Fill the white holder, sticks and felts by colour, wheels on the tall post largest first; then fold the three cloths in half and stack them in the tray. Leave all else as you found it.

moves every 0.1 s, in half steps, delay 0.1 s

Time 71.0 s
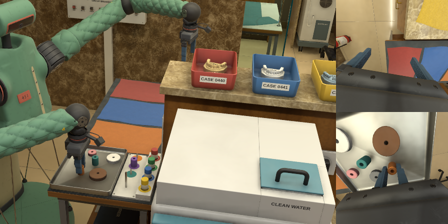C530 R434744573501600500485500401023e326699507 L533706753500600500462500408110e451670848

R498498500500500500497
hold
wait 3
R498492500
R498484500
R500468502e512486503
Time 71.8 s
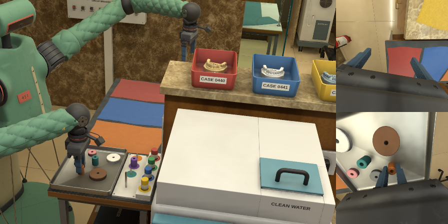C530 R434743573500600500485500401021e327698507 L533706753500600500462500408110e451670848

R504458504e518476505
R517450511e534476506
R533452518
R552464529
R566478538
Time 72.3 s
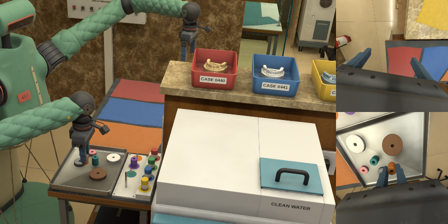C530 R440732575500600500485500401021e332693508 L533706754500600500462500408110e451670848

R576488544
R578494544e597480525
R578498544
R578498544
R578500544
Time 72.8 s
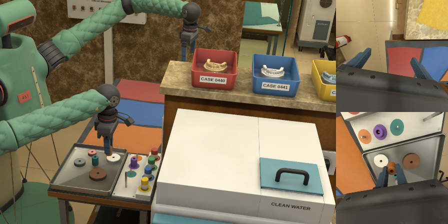C530 R460731587500600500485500401021e354688514 L534706754500600500462500408110e451670848

R578500542
R570506538e582494537
R564510534
R549514525
R531518514
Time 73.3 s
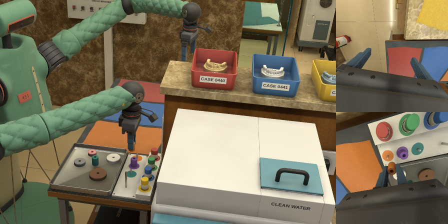C530 R479733597500600500485500401021e375686522 L534706754500600500462500408110e451670848

R514514505
R504508500
R498504498
hold
hold
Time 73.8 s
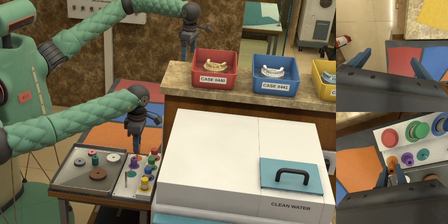C530 R482736598500600500485500401021e380687524 L533706754500600500462500408110e451670848

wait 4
R498500500
R498502500
R498506498
R496508498
R496508498
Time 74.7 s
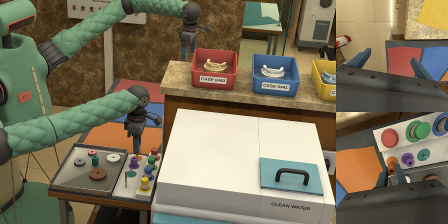C530 R483737598500600500485500401021e380688524 L533706754500600500462500408110e451670848

R498508500
R498510500
R498512500
R496510500
R496508500
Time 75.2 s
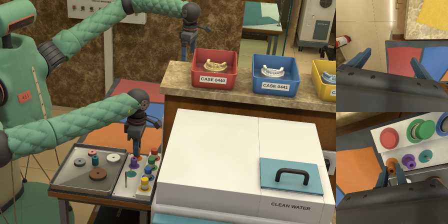C530 R483740598500600500485500401021e380690524 L533706754500600500462500408110e451670848

R498506500
R498506500
hold
hold
hold
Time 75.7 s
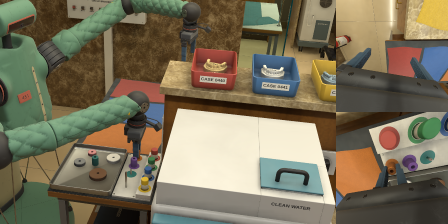C530 R482743598500600500485500401021e380691523 L533706754500600500462500408110e451670848

R498500498500500500515
hold
hold
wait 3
R496496500
hold
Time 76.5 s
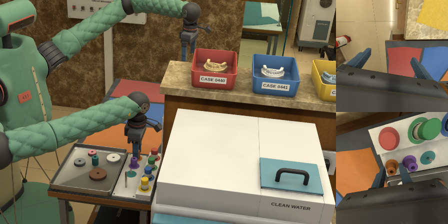C530 R483743598500600500485500401036e380691523 L534706754500600500462500408110e451670848

hold
hold
R498492500
R496484500e510494507
R492472500e504488504
R484464499e498486502
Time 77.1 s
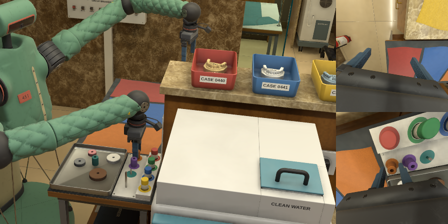C530 R482742598500600500485500401036e380690524 L534706754500600500462500408110e451670848

R470460498
R456462494
R441472485
R427482478
R419490473
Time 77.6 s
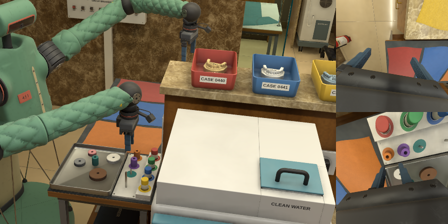C530 R476734598500600500485500401036e373686521 L533706754500600500462500408110e451670848

R417496471e433508472
R417502471e433512474
R423506474e435514476
R435514476
R445522481
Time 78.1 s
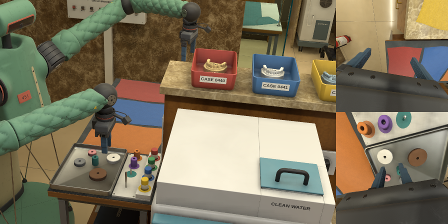C530 R453733590501600500485500401036e353689513 L533706754500600500462500408110e451670848

R463528488
R476532493
R488532497
R496526500
R498516500
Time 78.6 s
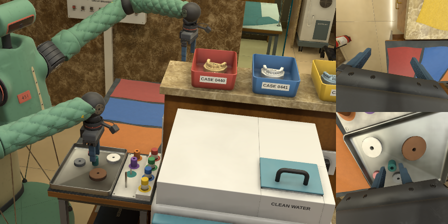C530 R445740587500600500485500401036e345693510 L533706754500600500462500408110e451670848

R498510500
hold
hold
hold
R498498498500500500497
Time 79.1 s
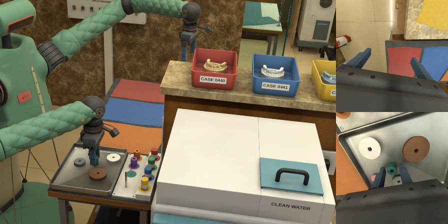C530 R445744587500600500485500401036e345695510 L533706754500600500462500408110e451670848

hold
R498498500500500500497
hold
R496498500500500500497
hold
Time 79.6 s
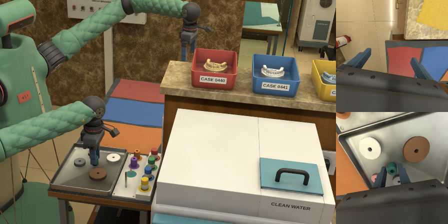C530 R445744587500600500485500401028e345695510 L533706754500600500462500408110e451670848

R498498498500500500497
hold
R498498500500500498497
hold
R496498500500500500497
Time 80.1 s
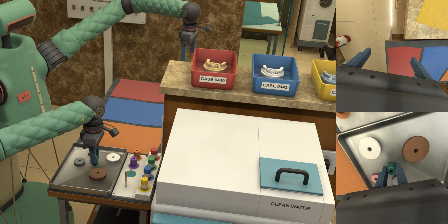C530 R445744587500600500485500401023e345695510 L533706754500600500462500408110e451670848

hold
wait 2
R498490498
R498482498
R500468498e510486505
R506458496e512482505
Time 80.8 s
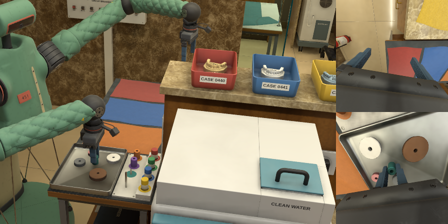C530 R445742587500600500485500401022e345694510 L533706754500600500462500408110e451670848

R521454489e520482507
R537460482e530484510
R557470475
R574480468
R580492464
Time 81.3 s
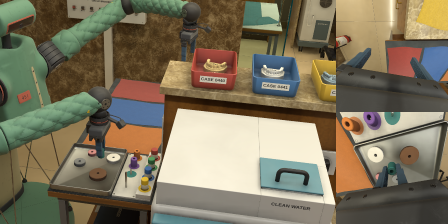C530 R453733584500600500485500401023e350689512 L533706754500600500462500408110e451670848

R582498465e557498517
R576502466
R568506470
R551514477
R535516482
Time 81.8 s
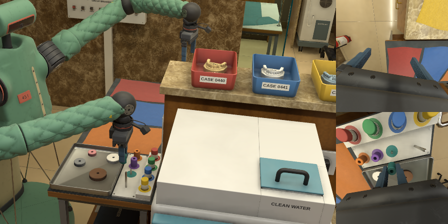C530 R473733575499600500485500401022e362689516 L533706754500600500462500408110e451670848

R517512491
R504508496
hold
hold
hold
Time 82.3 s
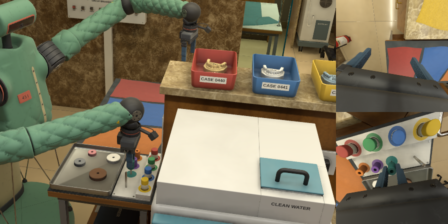C530 R479736573500600500485500401022e365691517 L533706754500600500462500408110e450670848

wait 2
R498500500
hold
R496502500
R496504500
R498508498
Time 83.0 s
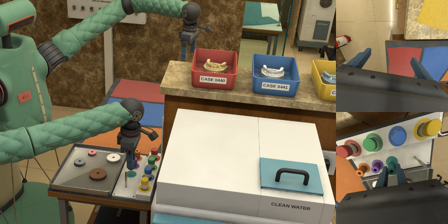C530 R479737573500600500485500401022e365691517 L533706754500600500462500408110e451670848

R498510498
R498510500
R496510500e508504502
R498510500e508502502
R498510498
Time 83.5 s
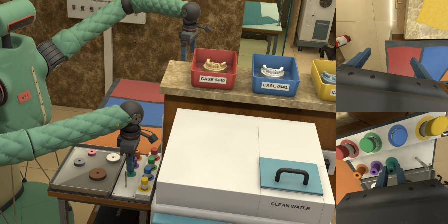C530 R479740573500600500485500401022e365692517 L533706754500600500462500408110e451670848

R498510498
R496510498
R496506500
R498502500
R498500500
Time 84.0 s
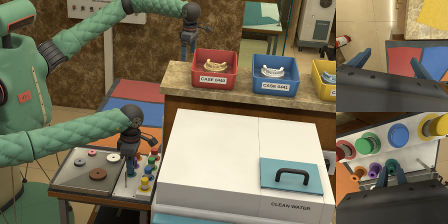C530 R479743573500600500485500401022e365693516 L533706754500600500462500408110e451670848

hold
hold
R498500500500500500514
hold
hold
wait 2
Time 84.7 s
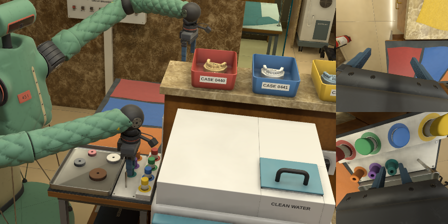C530 R479743573500600499485499401036e366693517 L533706754500600500462500408110e451670848

R496496498
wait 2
R498498500
R498494500
R496488500
R492478500500500500503
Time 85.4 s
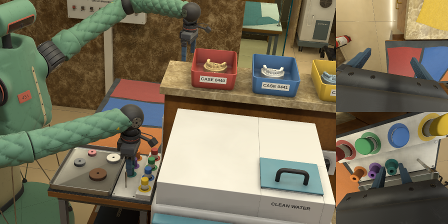C530 R479743573500600500485499401036e365693516 L533706754500600500462500408110e451670848

R486466501
R476462501500500498517
R462462500
R450474495502500500514
R442488491e463500488
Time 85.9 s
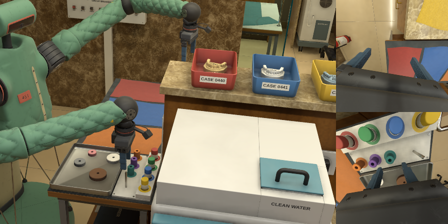C530 R473735574501600499485500401063e362691515 L533706754500600500462500408110e451670848

R438502491500500500508
R437506488500500500500
R437512488500500500503
R440520491
R446528493
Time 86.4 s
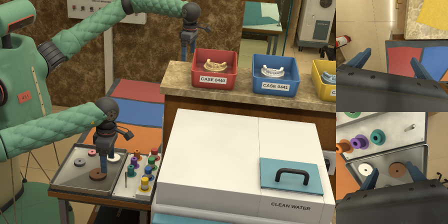C530 R457737571501600500485500401078e348692511 L533706754500600500462500408110e451670848

R458532494
R472534496
R484532497e494508498
R494524500
R498512500
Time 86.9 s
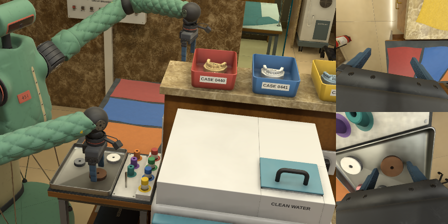C530 R450745570501600500485500401078e339697509 L533706753500600500462500408110e451670848

R498508500
hold
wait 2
R498498500502500500497
hold
R498498500500500500500
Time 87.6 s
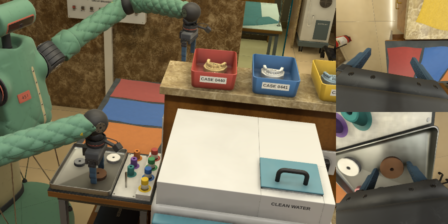C530 R450747570500600500485500401078e339697509 L533706754500600500462500408110e451670848

R498496500500500500497
hold
R498498498500500500497
hold
R498498500500500500497
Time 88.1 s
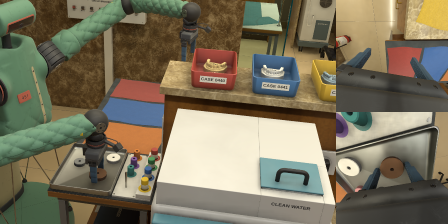C530 R450747570500600500485500401069e339697509 L533706754500600500462500408110e451670848

hold
R498496500500500500497
hold
R498498500500500498497
hold
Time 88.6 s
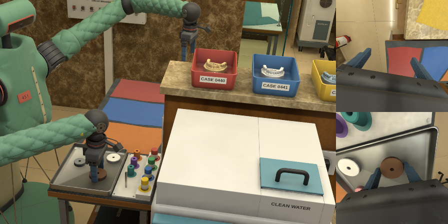C530 R450747570500600500485500401063e339697509 L533706754500600500462500408110e451670848

R496498500500500500497
hold
hold
R498498500500500500497
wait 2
R498492500
R498484500
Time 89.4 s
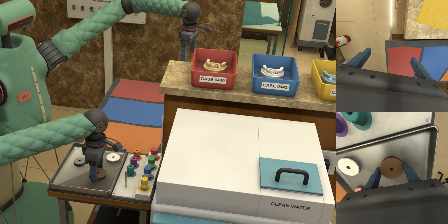C530 R450747570500600500485500401060e339697509 L533706754500600500462500408110e451670848

R498468498
R500456498
R508444494
R519440489
R535438478e533476510
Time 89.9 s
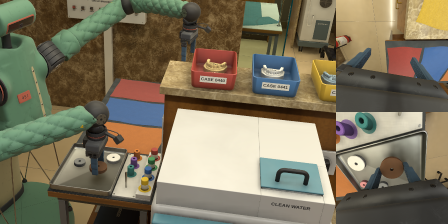C530 R451737569500600500485500401060e340695509 L533706754500600500462500408110e451670848

R550444471e543476512
R560456463e553482515
R568468458e555486515
R568482458
R564492462
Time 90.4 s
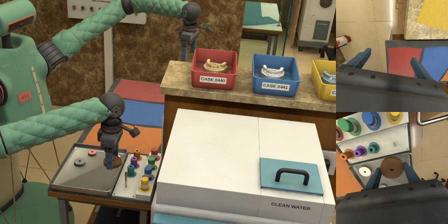C530 R466726560500600501485501401060e349689512 L534706754500600500462500408110e451670848

R546504471
R529510478
R515510489
R504508496
hold
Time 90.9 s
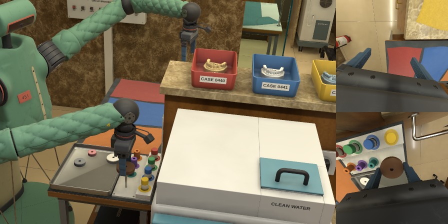C530 R476727555500600500485500401060e357689514 L533706754500600500462500408110e451670848

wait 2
R498498500
R498500500
R498502500
R496504500
R496506500
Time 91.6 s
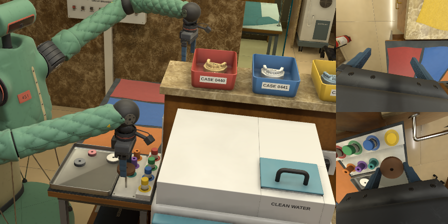C530 R476728555500600500485500401060e357690514 L533706754500600500462500408110e451670848

R496508500
R498510500
R498512500
R498514500e508502502
R496516498
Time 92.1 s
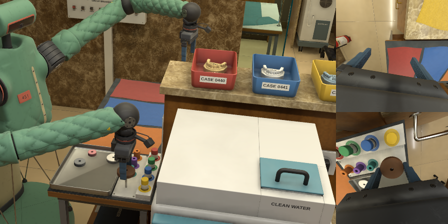C530 R476731555500600500485500401060e357691514 L533706754500600500462500408110e451670848

R496518498
R498518500
R498522500
R498524500
R498524500
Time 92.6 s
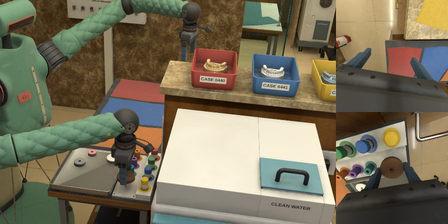C530 R476737555500600500485500401060e356692513 L533706754500600500462500408110e451670848

R498522500
R498522498
R496522498
R496518500
R498514500
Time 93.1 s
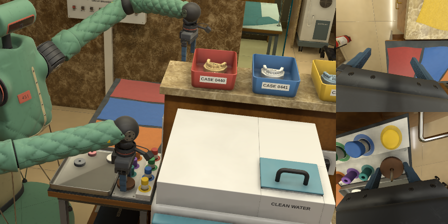C530 R476743555500600500485500401060e356695513 L533706754500600500462500408110e451670848

R498508500
R498504500
hold
hold
R498500500500500500512
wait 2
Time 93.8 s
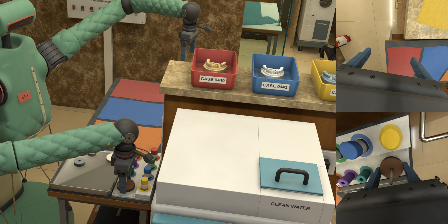C530 R476746555500600500485500401060e356697513 L533706754500600500462500408110e451670848

hold
hold
hold
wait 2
R496490500
R494482500
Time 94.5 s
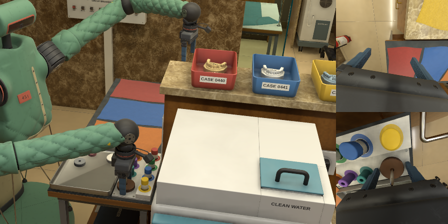C530 R476746555500600500485500401072e356697513 L533706754500600500462500408110e451670848

R488470501e502488502
R480460503e498482502
R465456510
R453460519500500500497
R452472535
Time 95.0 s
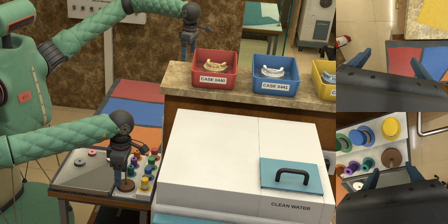C530 R471738557500600500485500401072e353693512 L533706754500600500462500408110e451670848

R457484554
R468494574500500500497
R479500585500500500497e530490510
R487504591500500500497
R489504590500500500497
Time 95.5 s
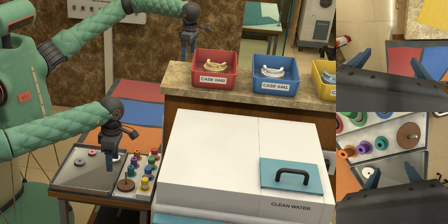C530 R463735574501600500485500401065e351692512 L533706754500600500462500408110e451670848

R489510588
R490516578
R491526556e537506512
R494534540e532510510
R495534520e520512505
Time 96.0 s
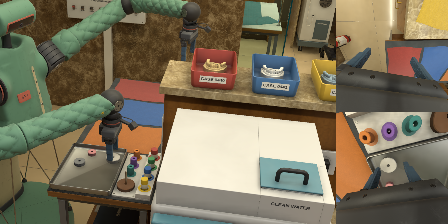C530 R461740593500600499485499401063e361691515 L534706754500600500462500408110e451670848

R496528508502500500500
R496520500
R498512500
R498504500
hold
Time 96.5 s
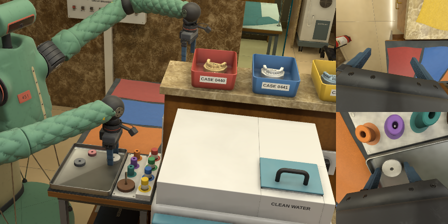C530 R461747595500600500485500401063e362693515 L533706754500600500462500408110e451670848

R498498498
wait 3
R498498500500500500497
hold
hold
R498496498500500500497
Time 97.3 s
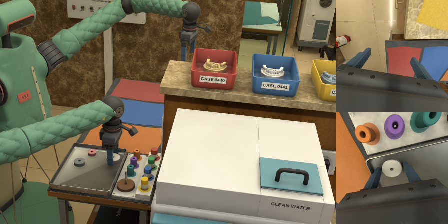C530 R461747595500600500485500401060e362693515 L533706754500600500462500408110e451670848

hold
R498498500500500500497
hold
R496498500500500500497
hold
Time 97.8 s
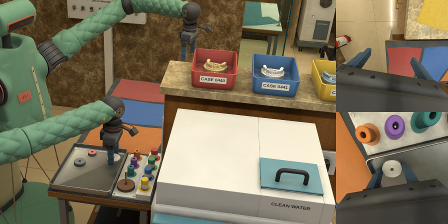C530 R461747595500600500485500401054e363693515 L533706754500600500462500408110e451670848

R498498498500500498497
hold
R498498500500500500497
hold
hold
